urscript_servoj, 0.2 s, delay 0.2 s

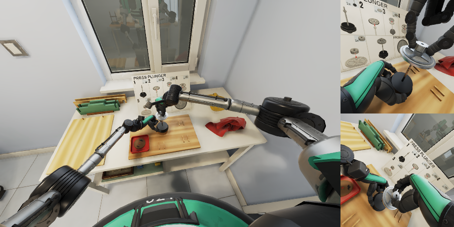R joints 65 32 -81 94 41 -59 49, 525 -30 959, -1 0 -100, 94 34 -1, 17, tips 15 31 124, 24 62 125, 6 63 126, -10 41 57, -21 40 52. L joints 32 12 -41 51 92 -36 -15, 532 -18 826, -19 -74 -65, -97 25 0, 41, tips 16 -8 124, 16 -83 125, 6 -45 63, -10 -43 56, -22 -41 51. Torso joints 377. Base. Head -9 47. Camera 86 -11 1434, 66 -10 -74, -15 -99 0
servoj([1.1274, 0.5667, -1.4162, 1.6482, 0.7077, -1.0376, 0.8636]) # right
rq_move(211) # right
set_thumb([0.015, 0.031, 0.124]) # right
set_index([0.024, 0.062, 0.125]) # right
set_middle([0.006, 0.063, 0.126]) # right
set_ring([-0.010, 0.041, 0.057]) # right
set_little([-0.021, 0.040, 0.052]) # right
servoj([0.5664, 0.2163, -0.7142, 0.8975, 1.6015, -0.6321, -0.2588]) # left
rq_move(146) # left
set_thumb([0.016, -0.008, 0.124]) # left
set_index([0.016, -0.083, 0.125]) # left
set_middle([0.006, -0.045, 0.063]) # left
set_ring([-0.010, -0.043, 0.056]) # left
set_little([-0.022, -0.041, 0.051]) # left
set_torso([0.377])
set_base([0.000, 0.000, 0.0000])
set_head([-0.1514, 0.8148])

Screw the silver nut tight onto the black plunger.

servoj([1.0734, 0.2765, -1.3485, 1.4711, 0.4296, -1.6610, 1.6666]) # right
rq_move(251) # right
set_thumb([0.017, 0.047, 0.119]) # right
set_index([0.022, 0.054, 0.122]) # right
set_middle([0.005, 0.052, 0.121]) # right
set_ring([-0.010, 0.043, 0.056]) # right
set_little([-0.022, 0.041, 0.051]) # right
servoj([0.5673, 0.2083, -0.7147, 0.8791, 1.6013, -0.6296, -0.2690]) # left
rq_move(188) # left
set_thumb([0.013, -0.042, 0.118]) # left
set_index([0.018, -0.051, 0.118]) # left
set_base([0.000, 0.000, -0.0001])
